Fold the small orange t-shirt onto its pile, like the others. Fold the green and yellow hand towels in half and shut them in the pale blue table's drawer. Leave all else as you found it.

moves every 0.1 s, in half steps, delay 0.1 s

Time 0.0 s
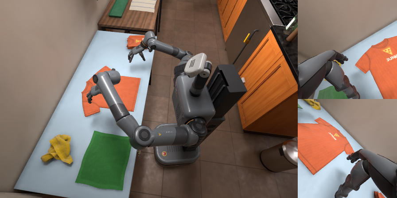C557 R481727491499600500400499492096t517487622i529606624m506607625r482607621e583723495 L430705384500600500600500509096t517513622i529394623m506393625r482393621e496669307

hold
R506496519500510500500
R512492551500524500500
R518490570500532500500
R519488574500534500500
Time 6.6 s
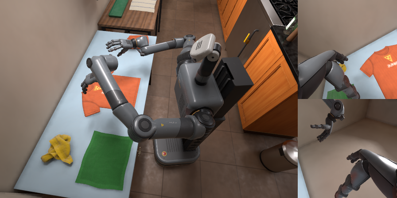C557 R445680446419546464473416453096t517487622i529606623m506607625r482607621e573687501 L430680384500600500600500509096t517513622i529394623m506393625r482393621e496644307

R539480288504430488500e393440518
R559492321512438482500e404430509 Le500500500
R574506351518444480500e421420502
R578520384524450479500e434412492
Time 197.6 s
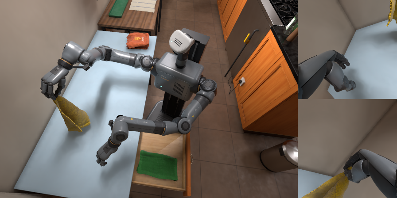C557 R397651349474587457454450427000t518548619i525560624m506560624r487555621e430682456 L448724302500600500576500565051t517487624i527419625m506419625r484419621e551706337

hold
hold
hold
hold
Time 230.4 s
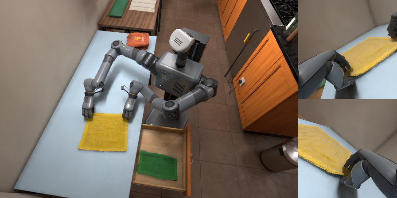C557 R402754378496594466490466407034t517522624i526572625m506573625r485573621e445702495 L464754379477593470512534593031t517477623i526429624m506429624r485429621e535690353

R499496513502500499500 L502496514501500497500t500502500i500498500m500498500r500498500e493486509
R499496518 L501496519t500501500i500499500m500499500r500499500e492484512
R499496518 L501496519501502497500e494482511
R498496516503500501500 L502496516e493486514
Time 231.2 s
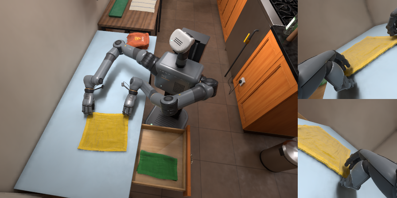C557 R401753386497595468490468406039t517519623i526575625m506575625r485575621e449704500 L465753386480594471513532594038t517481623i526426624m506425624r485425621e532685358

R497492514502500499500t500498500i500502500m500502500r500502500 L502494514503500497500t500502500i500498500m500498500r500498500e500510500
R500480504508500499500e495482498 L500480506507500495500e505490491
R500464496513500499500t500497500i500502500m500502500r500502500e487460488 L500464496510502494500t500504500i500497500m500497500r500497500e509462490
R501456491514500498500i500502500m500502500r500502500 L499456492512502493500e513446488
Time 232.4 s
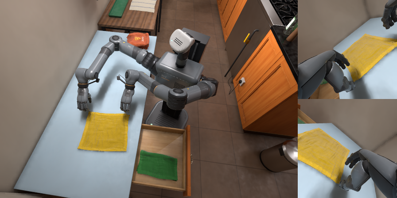C557 R401734385499600491489491401052t516513624i527581625m506581625r484581621e444689492 L465734386493599492518509598052t516488623i527420624m506419624r484419621e539665355

R500500500
R502500499500502500500m500501500 L500500496500502500500i500499500m500499500r500499500
R509498501502510499500 L493500473501514497500
R516498502504518498500t501499500i500501500r500501500 L483500448502524495500r500499500
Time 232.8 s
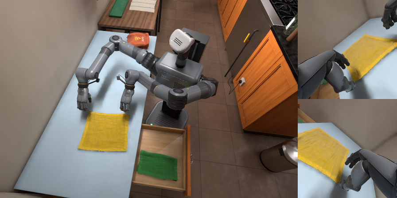C557 R402733385499600492486492401052t516512623i527581625m506581625r484581621e444689493 L464733384493600493523509597053t516488623i527419624m506419624r484419621e540665353

R520498502504522498500 L481498437503530497500
R520498502504524498500t500499500i500501500m500501500r500502500 L480496435503530497500t500501500i500499500m500499500r500499500
R519498503506524498500t500499500i500501500 L481498437503530497500
R519498505506524498500t500499500i500501500m500501500 L481498437503530497500t500502500i500498500m500499500r500499500e535500464
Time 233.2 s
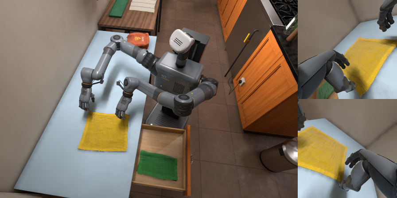C557 R406733386499600495469495405054t517512624i527582625m506582625r484583621e445690495 L459733370496600496544505590054t516488623i527418624m506418624r484418621e547665344

R520498502504524500500t500499500i500501500m500501500 L481498437503530497500m500499500r500499500e533500469
R520498502504524500500t500499500i500501500m500501500r500501500 L480496439503530497500m500499500r500499500
R519498505506522498500t500499500i500501500 L481498438502530495500r500499500
R519498503504524498500 L479498437503530497500
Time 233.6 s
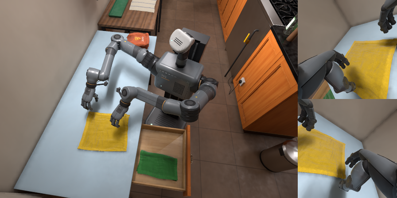C557 R410733387500600499452499412056t517511624i527583625m506583625r484584621e446689496 L455733356499600499564502577056t516490623i527417624m506417624r484417621e554667338

R524504490502526499500 L475504443502530499500
R528510478502528499500 L472510451500532500500
R528514473502530499500 L470514452500532500500e503516492
R528514473500530500500 L468514453500530500500
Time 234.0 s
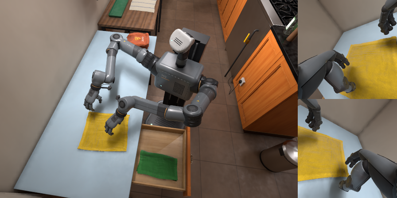C557 R416734384500600500435500424056t517510624i527583625m506583625r484584621e444685493 L449735345500600500580500560056t516490623i527417624m506417624r484417621e556671335

R529514475500530500500 L469512454501530502500
R529514475500530500500 L469512456501532502500
R528514473500530500500 L470512454500532500500
R528514473500528500500 L470514452498532501500
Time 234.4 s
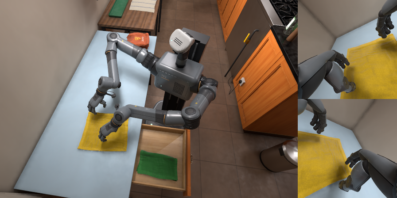C557 R423738377500600500418500443056t517510624i527583625m506583625r484584621e441676483 L441738333501600500593499536056t516490623i527417624m506417624r484417621e555677334

R529514475500528500500 L468514453499530503500
R529514475500530500500 L469514456501530502500
R528524478500530500500 L471522471500532500500
R525534481500530500500e504460425 L472534483498532501500
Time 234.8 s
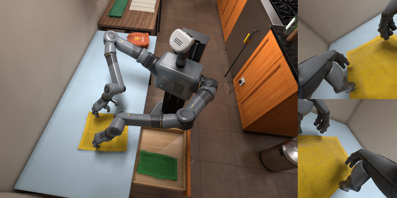C557 R428741372500600500408500460056t517510624i527583625m506583625r484584621e441664469 L435741326500600501599500516056t516490623i527417624m506417624r484417621e548685338

R523540482500532500500 L472538490498530501500
R521536483500530500500 L475536491498528501500
R513520488500518500500 L487522494498518501500
R505506496 L497508499
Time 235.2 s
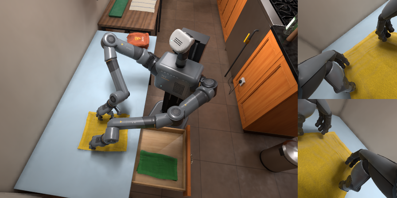C557 R432749369500600500402500479056t517510624i527583625m506583625r484584621e443658454 L430749324500600501600500497056t516490623i527417624m506417624r484417621e540693346

hold
L500498500
hold
hold
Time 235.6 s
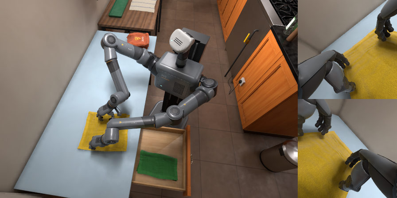C557 R432749369500600500402500479056t517510624i527583625m506583625r484584621e443658454 L430749324500600500600500497056t516490623i527417624m506417624r484417621e540693347

R498512501 L500512500
R498524501 L500524500
R498530501500498500500 L498532501
R498530501 L498530501
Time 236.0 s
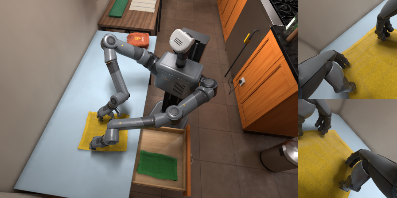C557 R432753369500600500402500479056t517510624i527583625m506583625r484584621e442658451 L430753324500600500600500497056t516490623i527417624m506417624r484417621e539696348

R498518501 L500518500
R500504500
hold
R501500502
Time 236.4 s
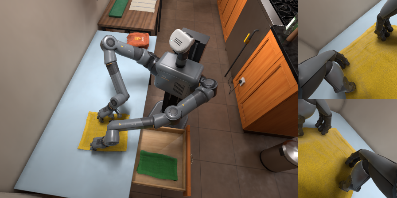C557 R432755369500600500402500478056t517510624i527583625m506583625r484584621e442659450 L430755324500600500600500497056t516490623i527417624m506417624r484417621e538697349

hold
R500502500 L500502500
R500504500 L500504500
R500506500 L500506500
hold
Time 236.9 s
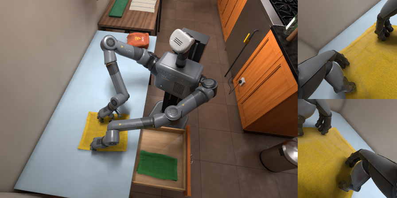C557 R432756369500600500402500478056t517510624i527583625m506583625r484584621e442659450 L430756324500600500600500497056t516490623i527417624m506417624r484417621e538697349

Rm500501500
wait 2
Rt500499500 L500504500
Ri500501500 L500508500
hold
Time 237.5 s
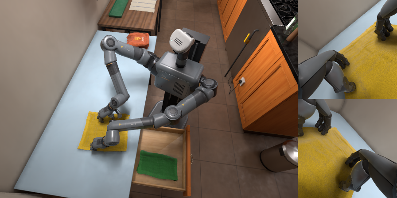C557 R432756369500600500402500478057t517510624i527583625m506583624r484584621e442659450 L430757324500600500600500497056t516490623i527417624m506417624r484417621e538698349

hold
Rt500502500i500498500m500498500r500498500 Lt500498500i500502500m500502500r500502500
Rt500505500i500497500m500499500r501494500 Lt501495500m500501500r501506500
Rt500510500i500495500m500498500 Lt501491500i500505500m500502500
Rt501512499i499493500m500496500r500495500 Lt501490500i500505500m500502500r500505500
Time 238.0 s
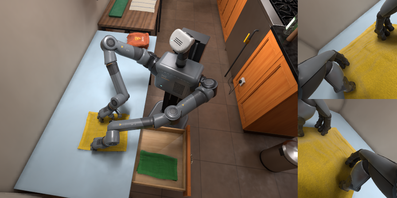C557 R432756369500600500402500478051t517514624i527581625m506583624r485579621e442659450 L430757324500600500600500497051t517486623i527419624m506418624r485421621e538698349

Rt501512499i499492500m500495500r500496500 Lt500491500i500506500m500504500r500503500
Rt501510498i499492499m500494499r500496500 Lt500491499i500506500m500505500r500503500
Rt500506499m500495499r500495500 Lt500492499i500506500m500505500r500504500
Rt500502500i500496500m500496500r500494500 Lt500494499i500506500m500505500r500505500
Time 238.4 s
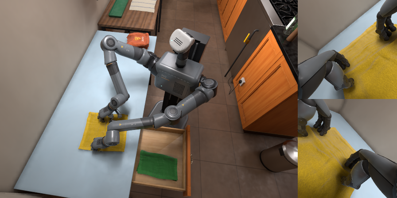C557 R432756369500600500402500478032t518526622i526573624m506576624r485574621e442659450 L430757324500600500600500497035t517475623i526425624m506422624r485425621e538698349

Rm500497501 Lt500496500i500505500m500505500r500505500
Rt500499501r500497500 Lt500498500r500504500
Rt500501500i500497500m500497500r500497500 Lt500497500i500503500m500504500r500504500
Rt500503500i500496500m500496500r500497500 Lt500498500i500503500r500504500
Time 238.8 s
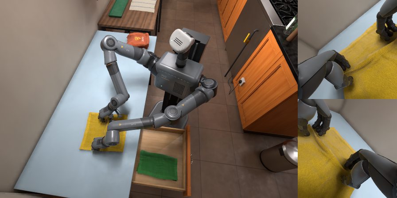C557 R432756369500600500402500478030t517526623i526572624m506573624r485569621e442659450 L430757324500600500600500497027t517472622i526430624m506427624r485431621e538698349

Rt500505499i500495499 Lt500497500i500504500m500503500
Rt500510498i499493498m500495499r500498500 Lt500495499i500505499m500503500r500503500
Rt501511497i499492498m500495499r500497500 Lt501493499i500505499m500504500
Rt501511497i499492499m500495499 Lt501491497i499506498m500505499r500503500
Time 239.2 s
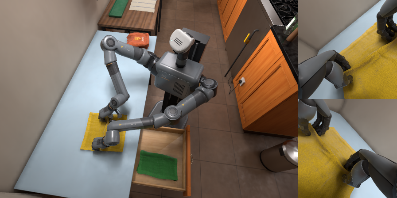C557 R432756369500600500402500478015t518535621i525565623m506568623r486566621e442659450 L430757324500600500600500497018t517467622i525434624m506431624r486434621e538698349

Rt501511497i499492499m500495499r500497500 Lt501490497i499507498m500505499
Rt501510497i499492498m500495499r500497500 Lt501489496i499507498m500505499r500503500
Rt501511496i499491497m500495499r500497500 Lt501489497i499507499
Rm500495499r500497500 Lt501488496i499508498m500504499r500502500
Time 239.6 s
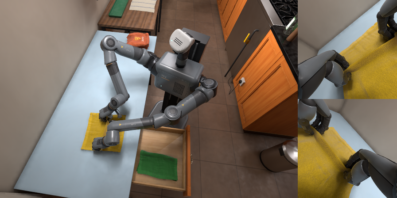C557 R432756369500600500402500478004t518541620i525561623m506563623r486562621e442659450 L430757324500600500600500497004t518459620i525439623m506437623r486438621e538698349

Rt501511495i499490497r500497500 Lt501488495i499509497m500504499r500502500
Rt501513495i499489497m500495499 Lt502486494i499511497m500506499r500503500
Rt501514495m500495499r500498500
Ri499488496 Lt502486494r500502500
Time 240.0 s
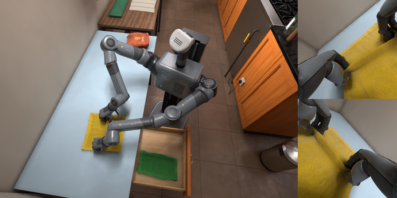C557 R432756369500600500402500478003t518542620i525561624m506562623r486559621e442659450 L430757324500600500600500497003t518458620i525440623m506439623r486441621e538698349

Rt502515494i499487496m500493498r500498500 Lt502484493i499512496m500506498r500502500
Rr500498500 Lr500502500
Rt502516493i499486495 Li499513496
Rm500493498r500498500 Lm500506498
Ri499486495 Lt502483493r500501500
Rt502517493 Lm500506498
Rm500493497 Li499513495r500501500
Ri499485495r500499500 Lt502482492i499514495m500507498r500501500
Rt502518492m500492497
R500502500 Lr500501500
R500494500r500499500 L501492497
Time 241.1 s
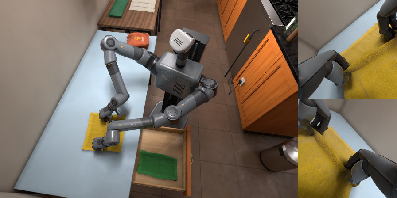C557 R432756369500600500402500479002t518541621i525560624m506560624r487555621e442659450 L430757324500600500600500497002t518459621i525440624m506440624r487444621e538698349

R500484500t502519492i499485494m500492497 L502482499m500507497
R502478499 L500474500t502481492r500501500
R502476499 L500472500e503480497
R501476502i499484494m500492497r500499500 L500472500i499515495e501478497
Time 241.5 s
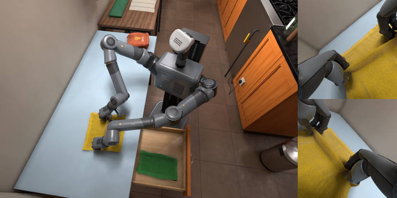C557 R432752369500600500402500479002t518542621i525560625m506560624r487555621e442658452 L430752324500600500600500497002t518458621i525440624m506440624r487445621e539695348

R500476500 L500474500
R500476500t502519491 L500474500
R500474500m500491497 L500472500m500508497
R502464499t502520491 L503462501t502480491r500501500
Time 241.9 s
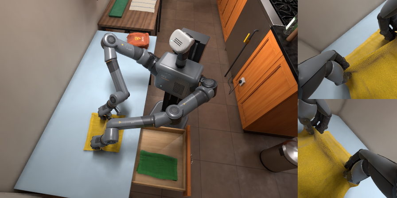C557 R432747369500600500402500478002t518541621i525560625m506560625r487554621e443658456 L430747324500600500600500497002t518459621i525440625m506440624r487445621e539692347

R502454499 L503452501
R502448499i499484494r500499500 L502448499i499516494
R502446499 L502448499
R502448499i499483494m500491496 L503446501
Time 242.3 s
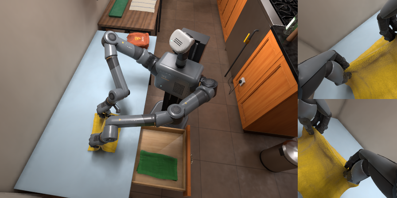C557 R432737369500600500402500479001t518541621i525559625m506559625r487553621e443657460 L430737324500600500600500497002t518459621i525440625m506440624r487446621e540687346

R502448499t502521491 L503446501
R502448499 L502446499
R502446499 L504448498
R502448499t502522490i499483493m500491496r500499500 L503448501e499470507
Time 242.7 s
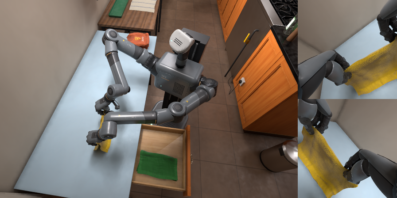C557 R432726369500600500402500479001t518541622i525559625m506559625r487553621e444657463 L430725324500600500600500497002t518459621i525440625m506440624r487446621e540682347

R504452498500498500500e499498509 L506452498500498500500
R511466489500490500500e499500503 L527466491500490500500
R515484479500482500500 L550484484500482500500
R520490470500478500500 L563492479500478500500
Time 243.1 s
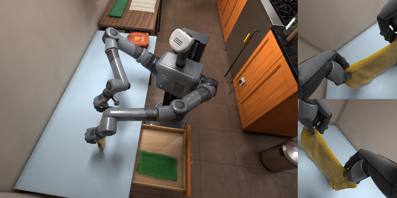C557 R434717368500600500404500474001t518541622i525559625m506559625r487552621e444656464 L434716323500600499600500502002t518459621i525440625m506440624r487446621e548675340

R522492469500476500500 L565494480502476499500
R522492474500476500500 L564494483502476499500
R518492475500478500500 L563492485502478499500e568470470
R519490473498476501500 L562492483502478499500
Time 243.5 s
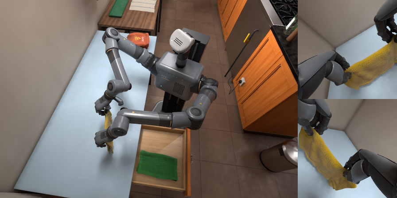C557 R439715360500600501411500455001t519541622i525559625m506559625r487552621e445654461 L450715318500600500598500522002t517459621i525440625m506440624r487446621e564670330

R519490473498476501500 L562492481500478500500
R513494484500486500500 L540496488499486498500
Rm500491496
hold
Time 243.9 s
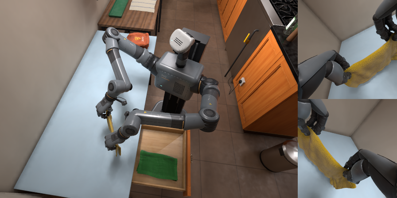C557 R442714356500600500416500446001t519541622i525559625m506559625r487552621e446653460 L459714315500600500595501532002t517459621i525441625m506440624r487446621e573667328

R498500501
L500498500500500500500
hold
hold
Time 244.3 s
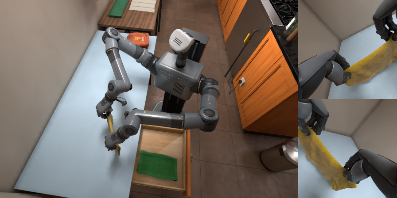C557 R441714357500600500416500446001t519541622i525559625m506559625r487552621e446653460 L458714315500600500595500532002t517459621i525441625m506440624r487446621e573667328

hold
R500500500
hold
R502498499
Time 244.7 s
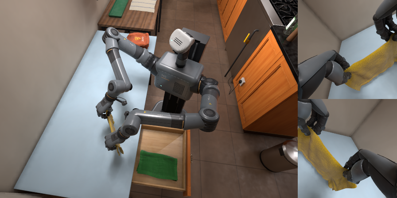C557 R441714357500600500416500446001t519541622i525559625m506559625r487552621e446653460 L458714315500600500595500532002t517459621i525441625m506440624r487446621e573667328

hold
hold
hold
hold
